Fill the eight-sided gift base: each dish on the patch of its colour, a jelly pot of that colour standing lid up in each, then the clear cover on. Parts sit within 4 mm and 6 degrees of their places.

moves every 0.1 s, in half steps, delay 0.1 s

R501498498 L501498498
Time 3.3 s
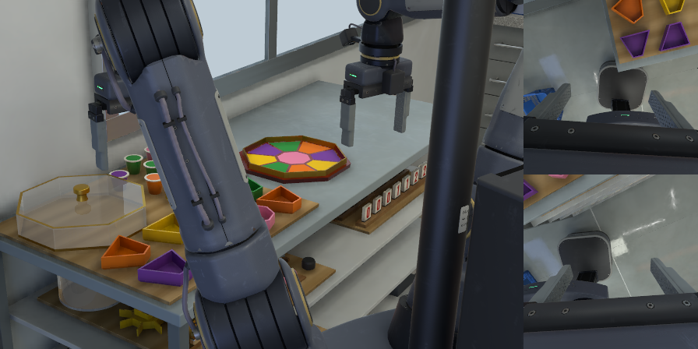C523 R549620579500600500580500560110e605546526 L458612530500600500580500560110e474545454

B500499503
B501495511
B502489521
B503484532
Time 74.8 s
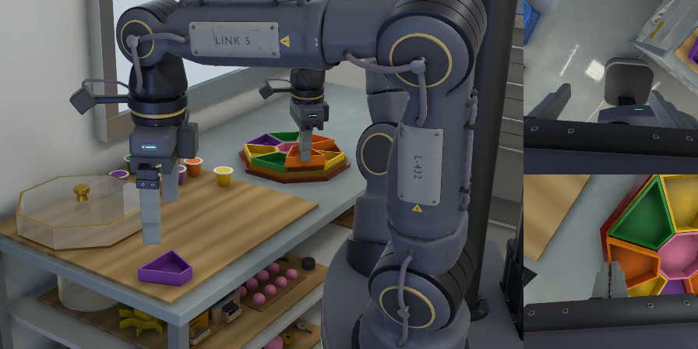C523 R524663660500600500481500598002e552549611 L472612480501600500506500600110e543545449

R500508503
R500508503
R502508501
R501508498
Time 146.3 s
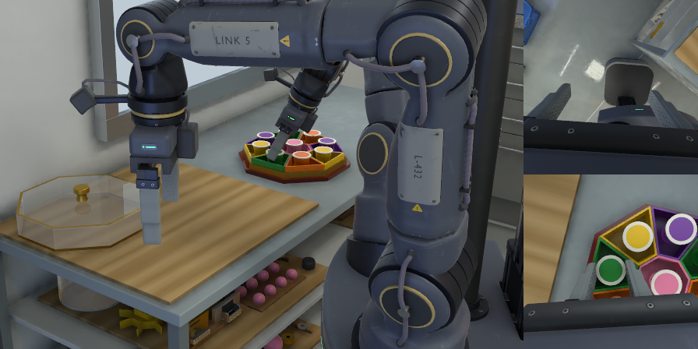C523 R508664671459591511526500597040e551552617 L472612480501600500506500600110e543545449

hold
hold
R501486498
R496468495
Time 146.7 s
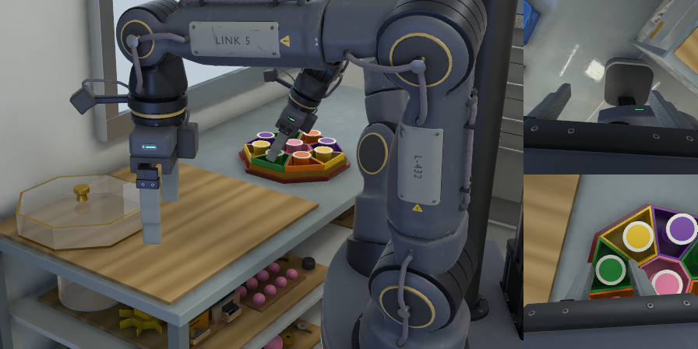C523 R508664671459591511526500597048e551552617 L472612480501600500506500600110e543545449

R481442483500502497500
R460426467496506495500
R433436446494508491503
R414460432494508488500
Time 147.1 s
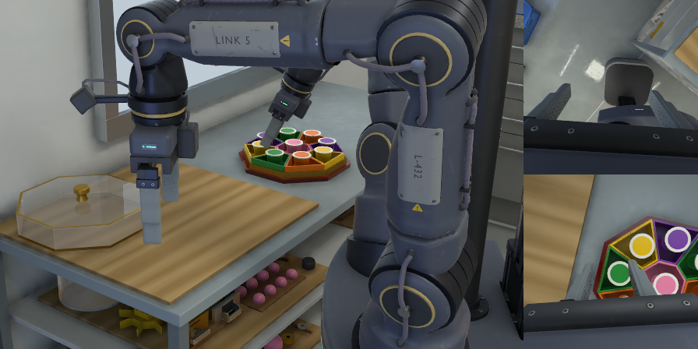C523 R503653667461591511528501596048e555548610 L472612480501600500506500600110e543545449

R403482426494510488500
R400496423494512488500
R398500422494512488500
R397500421494512488500
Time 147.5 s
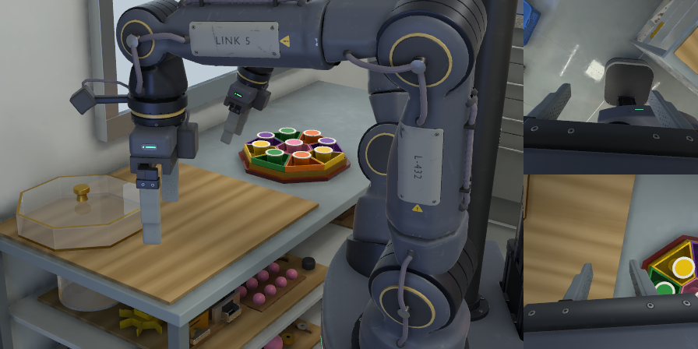C523 R482648651470595509535502594051e552548608 L472612480501600500506500600110e543545449

R400498421493512487500
R400498421493512487500
R401500422494510488500
R400500421493510490500
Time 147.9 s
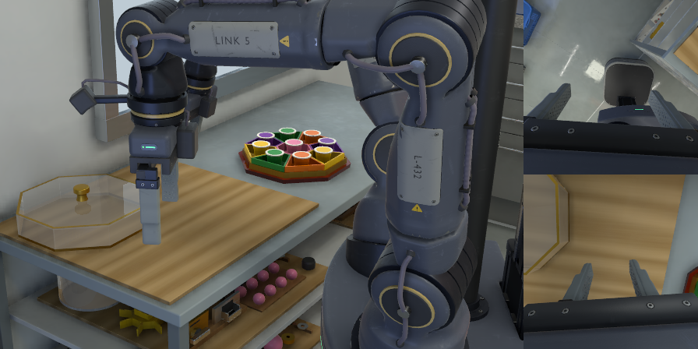C523 R459649634481598506543502590051e534552608 L472612480501600500506500600110e543545449

R398500419494510488500
R400500421494510488500
R400500421494512488500
R404498424496510489500
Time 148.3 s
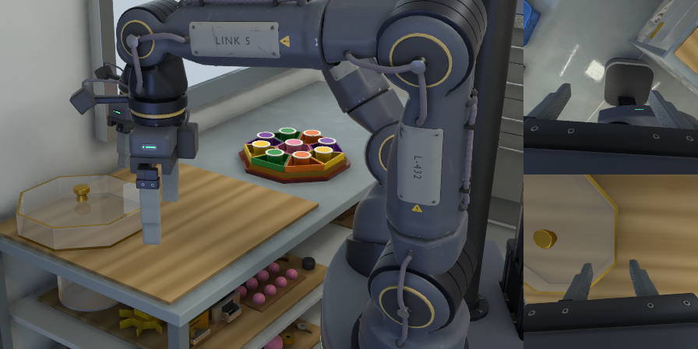C523 R437649616491600503550502587051e513560603 L472612480500600500506500600110e543545449

R423500439496508492500
R444504457498506493500
R468512476
R487516490
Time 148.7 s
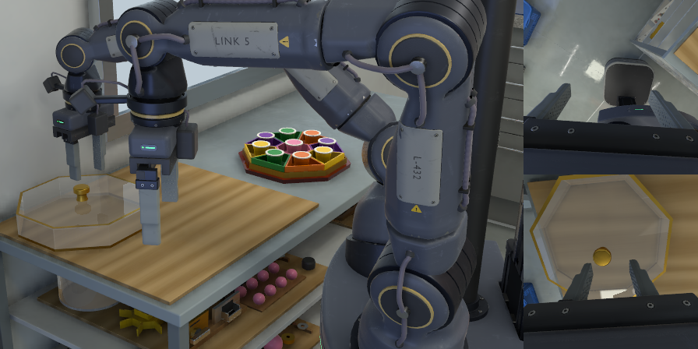C523 R420649603500600501556500583051e496573595 L472612480500600500506500600110e543545449

R500510500499500502500
hold
hold
hold
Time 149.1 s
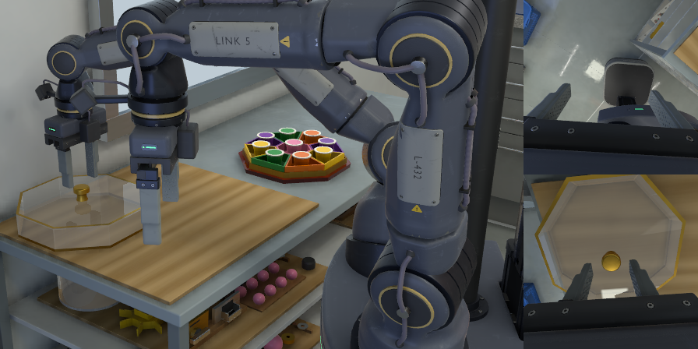C523 R418652602500600500556500583051e494575594 L472612480501600500506500600110e543545449

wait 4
R503506500
R503514500
R503526502
R502532501
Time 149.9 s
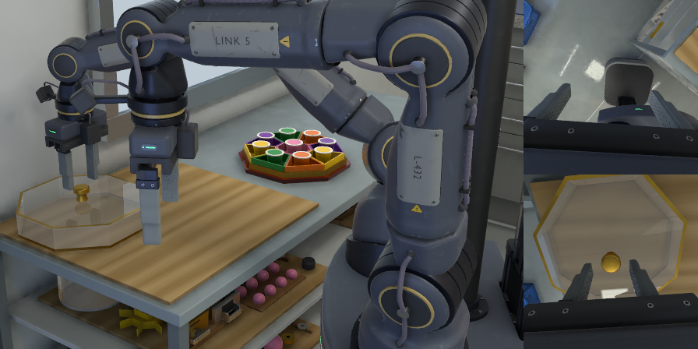C523 R418653602500600500556500583051e494575594 L472612480501600500506500600110e543545449

R503528500
R503518500500500500471
R503508500
hold
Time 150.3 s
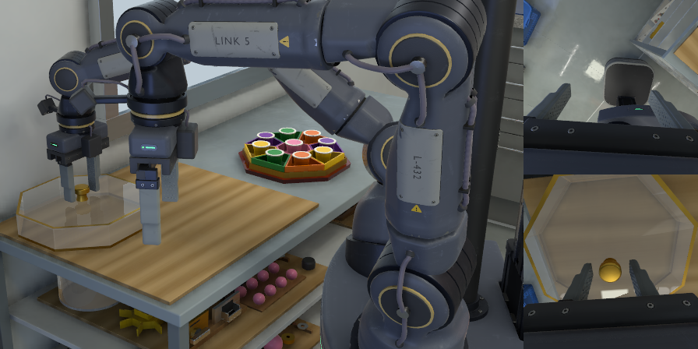C523 R418659602500600500556500583051e493577595 L472612480501600500506500600110e543545449

hold
hold
hold
R503496500
R504484501500500500490
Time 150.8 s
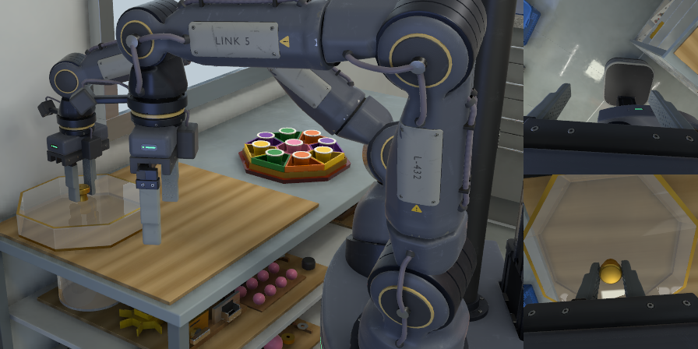C523 R418660602500600500556500583029e493577595 L472612480501600500506500600110e543545449

R511466506
R531444519
R557430534
R581444549
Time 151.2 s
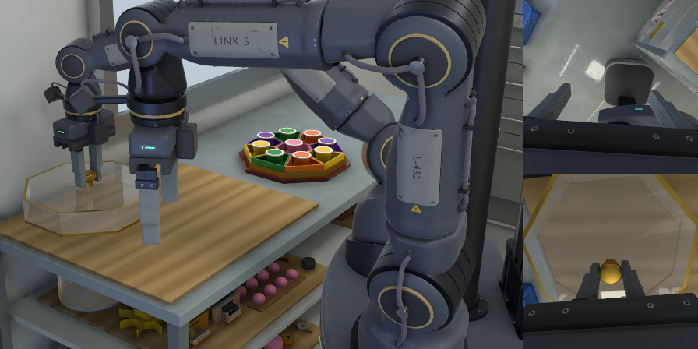C523 R423652605500600500556500583029e496573596 L472612480501600500506500600110e543545449

R595472560
R599490565
R599494568
R601496569
